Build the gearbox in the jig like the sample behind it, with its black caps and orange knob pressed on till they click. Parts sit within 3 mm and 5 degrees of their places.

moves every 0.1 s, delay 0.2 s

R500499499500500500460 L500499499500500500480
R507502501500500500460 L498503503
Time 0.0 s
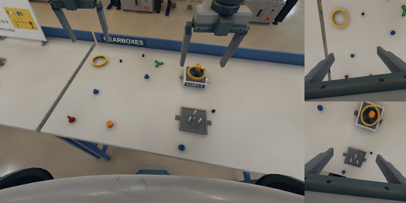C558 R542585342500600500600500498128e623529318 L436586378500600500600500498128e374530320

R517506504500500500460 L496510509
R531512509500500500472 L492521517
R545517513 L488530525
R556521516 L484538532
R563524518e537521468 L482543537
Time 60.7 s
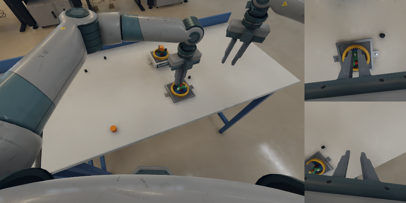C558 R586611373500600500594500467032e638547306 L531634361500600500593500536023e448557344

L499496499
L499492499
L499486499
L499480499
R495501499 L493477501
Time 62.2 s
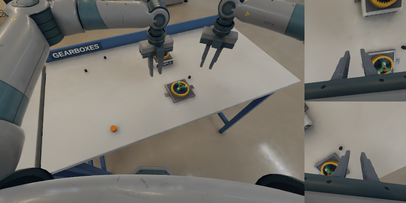C558 R560622377500600500594500467032e623552320 L497624369500600500593500536032e416550342

R473526502 L427499515e445500482
R483519501 L428499514e448499480
L428499515
R495504499 L428499515
L428499515
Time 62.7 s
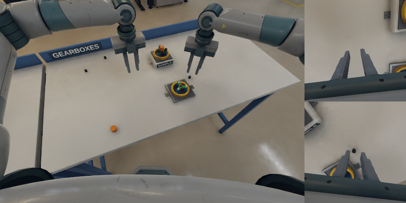C558 R550632378500600500594500467032e616558325 L469624375501600500593500536032e395549334

L428499515
L428499515
L428499515e466500478
L429499515e469500478
L429500515500501501500e473499480
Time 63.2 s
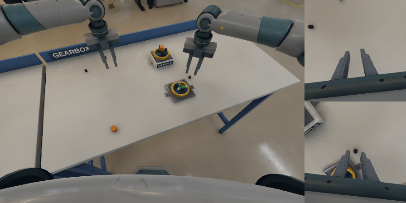C558 R549632378500600500594500467032e616558325 L442624382501600500593500536032e378550325

L429502515e476501481
L433507514e480504483
L439514513e485508487
L450519510e490510491
L463520508
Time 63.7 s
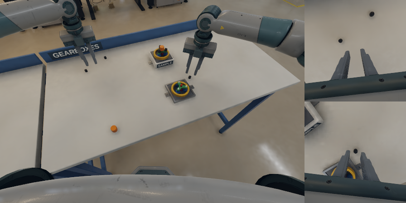C558 R549632378500600500594500467032e616558325 L415626388500600499593500536032e368550317

L476516505
L487510502
hold
L499501499501500500500
hold
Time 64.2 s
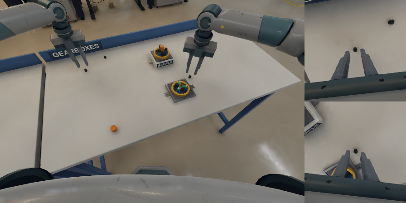C558 R549631378500600500594500467032e616557325 L405631390500600499593500536032e366552315

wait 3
R501499499
R502499499 L502498499
L503498499
hold
hold
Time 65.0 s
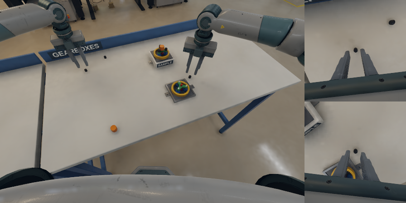C558 R550631378500600500594500467032e617557325 L405632390500600500593500536032e366552314

hold
hold
R501505499
R501512499e496504502
R501518499
R500521499
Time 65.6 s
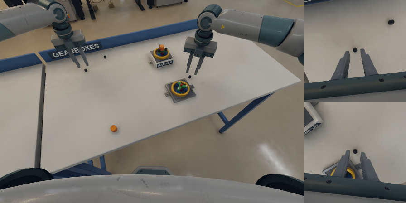C558 R550632378500600500594500467032e617558325 L405631390500600500593500536032e366552315

R500520499
R501517499
R501510499
hold
hold
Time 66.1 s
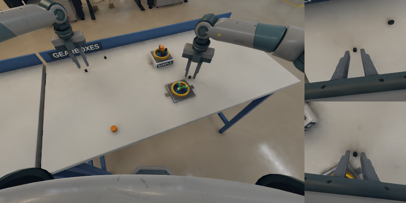C558 R550640378500600500594500467032e616562325 L405632390500600500593500536032e366553315

R500500499500500500468
hold
hold
hold
hold
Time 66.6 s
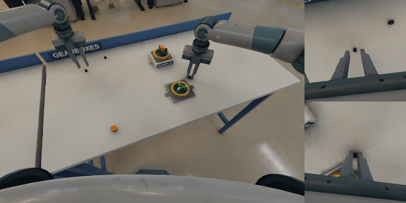C558 R550641378500600500594500467013e616562325 L405632390500600500593500536032e366553315

hold
R501489499
R500477499
R499462497
R495453491
R486453479
R477460466
